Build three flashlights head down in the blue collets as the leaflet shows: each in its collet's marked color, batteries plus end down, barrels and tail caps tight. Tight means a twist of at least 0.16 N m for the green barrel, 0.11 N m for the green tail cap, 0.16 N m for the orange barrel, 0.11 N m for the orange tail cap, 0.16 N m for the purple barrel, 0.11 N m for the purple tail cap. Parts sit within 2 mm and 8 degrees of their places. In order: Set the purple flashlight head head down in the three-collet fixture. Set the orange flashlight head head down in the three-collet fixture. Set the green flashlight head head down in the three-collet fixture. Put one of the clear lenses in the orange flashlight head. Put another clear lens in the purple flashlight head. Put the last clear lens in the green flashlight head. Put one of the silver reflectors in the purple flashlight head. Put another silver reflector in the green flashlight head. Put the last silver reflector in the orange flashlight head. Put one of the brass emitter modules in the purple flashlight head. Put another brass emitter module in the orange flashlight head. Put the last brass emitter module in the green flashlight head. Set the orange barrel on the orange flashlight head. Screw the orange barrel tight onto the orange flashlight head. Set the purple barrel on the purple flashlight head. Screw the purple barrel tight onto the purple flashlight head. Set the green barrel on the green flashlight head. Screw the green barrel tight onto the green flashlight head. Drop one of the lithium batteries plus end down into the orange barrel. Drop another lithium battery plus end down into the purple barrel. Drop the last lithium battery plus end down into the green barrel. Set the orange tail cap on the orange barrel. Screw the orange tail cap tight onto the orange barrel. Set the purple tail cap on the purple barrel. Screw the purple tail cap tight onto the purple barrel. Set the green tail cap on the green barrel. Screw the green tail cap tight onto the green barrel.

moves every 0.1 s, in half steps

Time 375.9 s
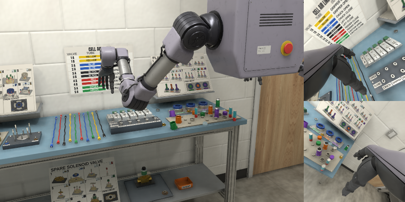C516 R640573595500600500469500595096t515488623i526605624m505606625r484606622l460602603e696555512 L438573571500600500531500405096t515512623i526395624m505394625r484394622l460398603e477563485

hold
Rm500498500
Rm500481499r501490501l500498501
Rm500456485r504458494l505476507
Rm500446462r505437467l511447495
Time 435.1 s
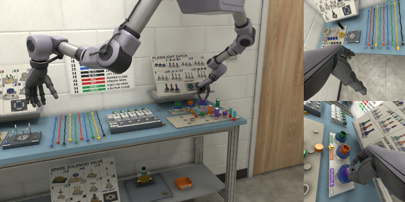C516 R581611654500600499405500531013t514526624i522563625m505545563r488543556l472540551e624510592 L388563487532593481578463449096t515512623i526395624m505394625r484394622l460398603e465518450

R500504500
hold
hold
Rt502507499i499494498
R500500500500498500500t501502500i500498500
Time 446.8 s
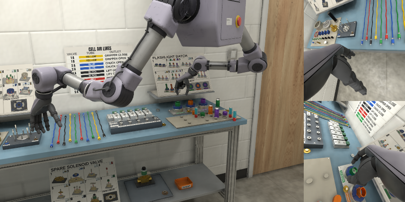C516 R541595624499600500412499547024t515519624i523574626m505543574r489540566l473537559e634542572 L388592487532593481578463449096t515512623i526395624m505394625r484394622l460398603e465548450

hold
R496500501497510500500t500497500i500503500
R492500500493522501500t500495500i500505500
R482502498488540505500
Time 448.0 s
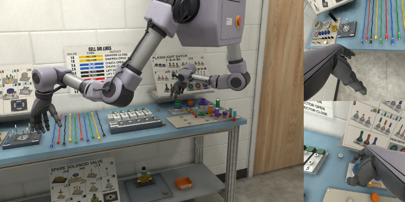C516 R527604627467594493496506600031t515515624i523578626m505543574r489540566l473537559e602561547 L388593487532593481578463449096t515512623i526395624m505394625r484394622l460398603e465548450

R462548521499568520500
R460550524501570521500
R458548528503570521500
R458542534508570520500
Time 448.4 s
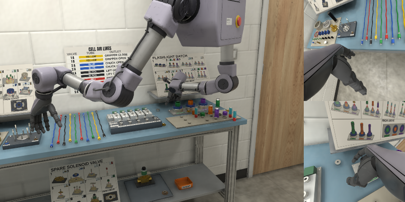C516 R520612632456589510537508592031t515515624i523578626m505543574r489540566l473537559e586563543 L388593487532593481578463449096t515512623i526395624m505394625r484394622l460398603e465548450

R455540537509570519500
R452538539511568520500
R455534539511564517500
R465528533510548510500
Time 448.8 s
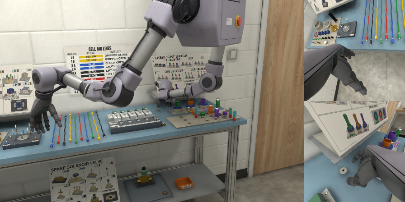C516 R509621642457581540577510563031t515515624i523578626m505543574r489540566l473537559e568563550 L388593487532593481578463449096t515512623i526395624m505394625r484394622l460398603e465548450

R475524523507528507500
R490516512503512503500
hold
hold
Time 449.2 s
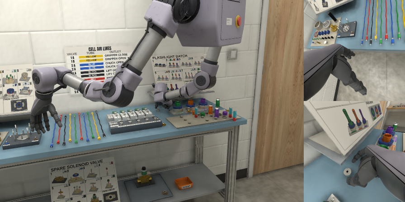C516 R507623644459579546582511556031t515515624i523578626m505543574r489540566l473537559e562561555 L388593487532593481578463449096t515512623i526395624m505394625r484394622l460398603e465548450

hold
R497508503
R494514508
R488522514
R487524515
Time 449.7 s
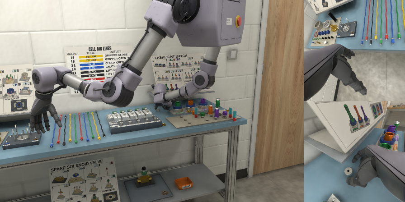C516 R506626646459579545582511556031t515515624i523578626m505543574r489540566l473537559e560561557 L388593487532593481578463449096t515512623i526395624m505394625r484394622l460398603e465548450

R488522514
R491518511499500501500
hold
hold
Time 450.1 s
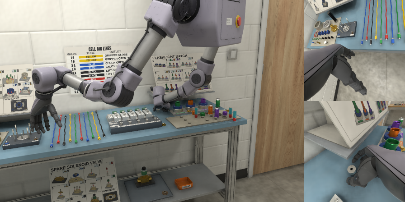C516 R504629648459579545582511556031t515515624i523578626m505543574r489540566l473537559e557559561 L388593487532593481578463449096t515512623i526395624m505394625r484394622l460398603e465548450

R500500500
hold
Rt500502500i500498500
Rt500506500i499495500
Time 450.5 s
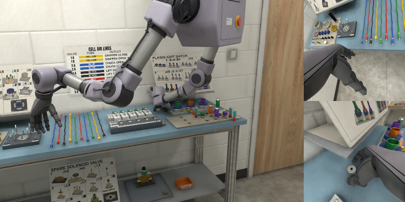C516 R504630648458579545582511556031t515515624i523578626m505543574r489540566l473537559e557559561 L388593487532593481578463449096t515512623i526395624m505394625r484394622l460398603e465548450

R499500501501498501500
Rt500504500i499495500
R500500500500502500500t500504500i499495500
Rt500504500i499495500
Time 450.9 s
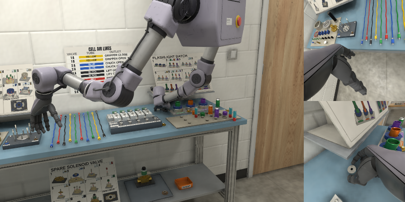C516 R504629648458579545582511556020t515522624i523570626m505543574r489540566l473537559e557559561 L388593487532593481578463449096t515512623i526395624m505394625r484394622l460398603e465548450

Rt500504500i499495500
Rt500504500i499495500
Rt500504500i499495500
Rt500504500i499495500
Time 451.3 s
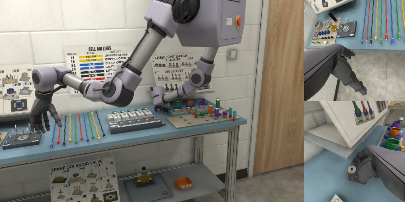C516 R504629648458579545582511556014t515525624i522565626m505543574r489540566l473537559e557559561 L388593487532593481578463449096t515512623i526395624m505394625r484394622l460398603e465548450

Rt500501500i500498500
Rt501505499i500494498m500500499r500500499
R501498499t501509498i499491497m500500497r500500497l500500497
R506488495
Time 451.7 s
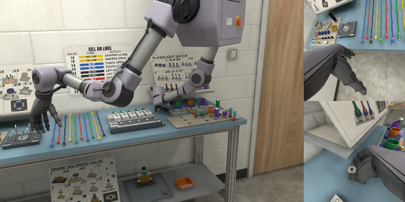C516 R504629648458579545582511556012t515526624i522564626m505543573r489540564l473537558e557559561 L388593487532593481578463449096t515512623i526395624m505394625r484394622l460398603e465548450

R515474489500502500500t501510498i499491498m500500497r500500497
R535458473501508499500m500500497r500500497l500500498
R554446455501512499500i499491497m500500497l500500498
R567440443500514500500t502509498m500500497r500500497l500500498
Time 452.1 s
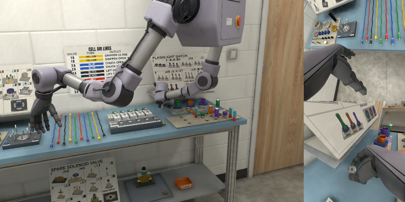C516 R512620641461579548585511551012t514527624i522563626m505543568r489540560l473537555e564562553 L388593487532593481578463449096t515512623i526395624m505394625r484394622l460398603e465548450

R571438442500516500500m500500497l500501498
R578442449500518500500m500500497r500501497l500501498
R584452455500520500500
R597468467501526499500t503509498m500501498l500501498
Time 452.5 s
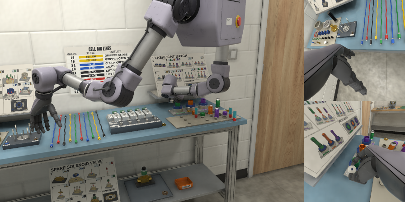C516 R529609631467579552591512540012t514527624i522564626m505544565r488541557l473538552e575562539 L388593487532593481578463449096t515512623i526395624m505394625r484394622l460398603e465548450

R607484480501530499500m500501498r500501499
R606494508501532499500
R602498533500532500500
R587500558500532500500r500501499l500501500
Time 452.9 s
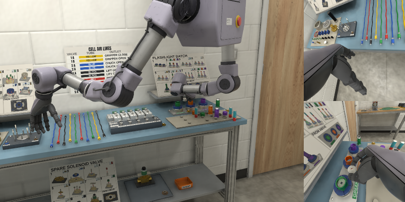C516 R550607634479579558597512519012t515527624i522564626m505544563r488542556l472539551e587563540 L388593487532593481578463449096t515512623i526395624m505394625r484394622l460398603e465548450

R570500572499528499500
R545506560500520497500
R524514538500512497500
R511514512
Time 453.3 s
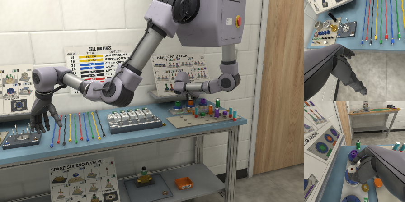C516 R558609644487579560599511508012t515527624i522564626m505544563r488543555l472540551e592563553 L388593487532593481578463449096t515512623i526395624m505394625r484394622l460398603e465548450

hold
hold
hold
R500502500500500503500
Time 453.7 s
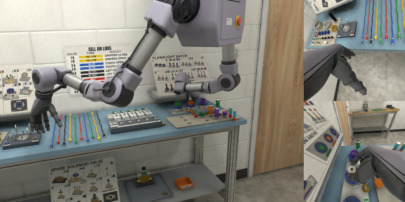C516 R559609645487579560599511507012t515527624i522564626m505544563r488543555l472540551e592563554 L388593487532593481578463449096t515512623i526395624m505394625r484394622l460398603e465548450

R500506503
R501508501
R500508500
R499510499
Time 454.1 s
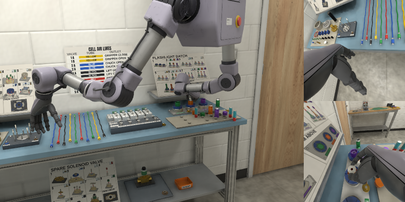C516 R559611645486579560599512507012t515527624i522564626m505544563r488543555l472540551e593563554 L388593487532593481578463449096t515512623i526395624m505394625r484394622l460398603e465548450

R500512500
R500510500
R500504500
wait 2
Rt501505499i500496499
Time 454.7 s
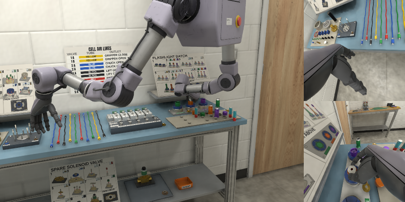C516 R559612645486578560599512507013t515527624i522563625m505544563r488543555l472540551e592563554 L388593487532593481578463449096t515512623i526395624m505394625r484394622l460398603e465548450

R500502500500498500500t500499500i500499500
Ri500501500
R500502500500500500500
Rt500499500i500501500
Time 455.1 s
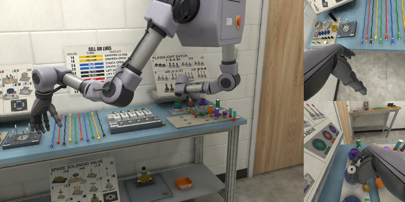C516 R559612645486578560599512508015t515525625i522564625m505544563r488543555l472540551e592563554 L388593487532593481578463449096t515512623i526395624m505394625r484394622l460398603e465548450

Ri500502500
Rt500495500i500506500m500500501r500500501
R501498499t500494500i501511500m500499505r500498505l500499504
R507488499497500500500t500496500i501510500m500498507r500497506l501498505
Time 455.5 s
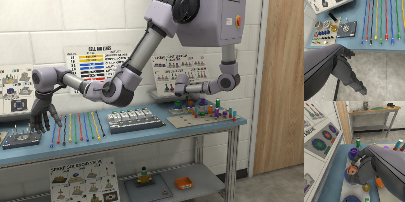C516 R559612645486578560599512507022t514521625i523571625m505544565r488542557l472540552e592563554 L388593487532593481578463449096t515512623i526395624m505394625r484394622l460398603e465548450

R521478497493500498500i500504500m500499507r500498507l501498506
R553482489483500497500i500499500m500500506r500499505l500499504
R584492482473500495500r500500504l500500503
R604502480468500492500
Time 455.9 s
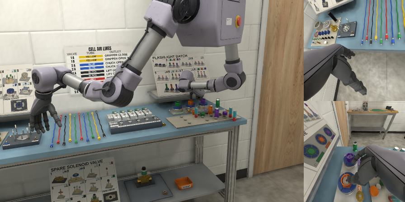C516 R569610642488585552599511506025t514519625i523574625m505543573r489540565l473538558e603561556 L388592487532593481578463449096t515512623i526395624m505394625r484394622l460398603e465548450

R607506480465500492500
R608510478462500492500
R611514478462500492500
R607518480465500492500
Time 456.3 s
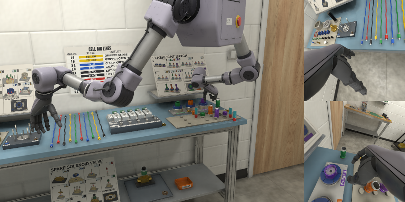C516 R591612637493596529600506505025t514519625i523574625m505543574r489540566l473538559e624550565 L388593487532593481578463449096t515512623i526395624m505394625r484394622l460398603e465548450

R605522478465500492500
R601526480466500493500
R594528481469500493500
R567528487478500494500
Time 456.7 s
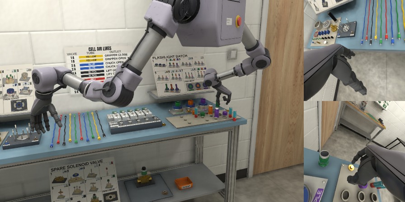C516 R612617632498600506600502504025t514519625i523574625m505543574r489540566l473538559e639537574 L388593487532593481578463449096t515512623i526395624m505394625r484394622l460398603e465548450

R537524493486500497500
R513516496
hold
hold
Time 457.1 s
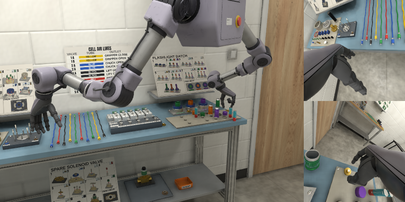C516 R617621631499600500600501504025t514519625i523574625m505543574r489540566l473538559e640536574 L388593487532593481578463449096t515512623i526395624m505394625r484394622l460398603e465548450

hold
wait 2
R501512501t501504500i500497500
R501522501t501506500i500496500
R501528499i499496500
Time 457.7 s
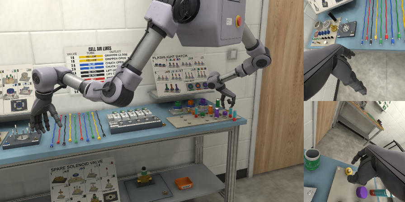C516 R617623631499600500600501504020t515522625i523571625m505543574r489540566l473538559e638538573 L388593487532593481578463449096t515512623i526395624m505394625r484394622l460398603e465548450

R500524500t500505500i500496500
R500516500t500505500i500496500
Rt500505500i500496500
Rt500505500i500496500
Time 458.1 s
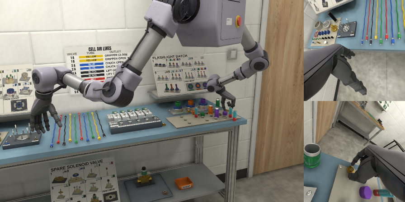C516 R617626631500600500600500504012t515528625i522567625m505543574r489540566l473538559e635541572 L388593487532593481578463449096t515512623i526395624m505394625r484394622l460398603e465548450

Rt500505500i500496500
Rt500505500i500495500
Rt500502499i500498499
Rt500508498i499493498m500500499r500500499l500500499
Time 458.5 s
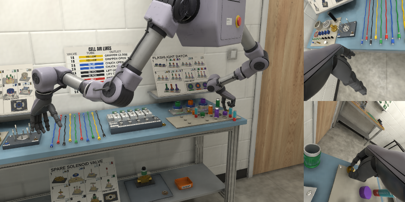C516 R617626631500600500600500504006t515532625i522563626m505543574r489540566l473538559e636541572 L388593487532593481578463449096t515512623i526395624m505394625r484394622l460398603e465548450

Rt501510497i499491497m500500497r500500497l500500497
hold
R500500500m500500497r500500497l500500498
R494490503499496499500m500500497r500500497l500500498
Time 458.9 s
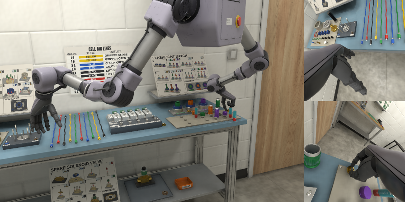C516 R617626631500600500600500504002t515535624i522561625m505543570r489540562l473538556e636540572 L388593487532593481578463449096t515512623i526395624m505394625r484394622l460398603e465548450

R486480508499492499500m500500497l500500498
R468472522500482500500i499492498m500500497r500500497l500500498
R452468534500472500500
R439462540500466500500m500500497r500501497l500501498
